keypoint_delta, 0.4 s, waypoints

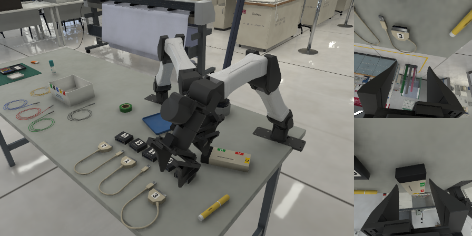R 97 596 777, 51 84 -18, 31 1 95, 75. L -24 523 553, -48 79 -37, 66 5 -75, 75. Camera 645, -1 52 85, 100 2 0

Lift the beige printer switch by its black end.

R497534499498503502499500502 L500500500500500500500500500
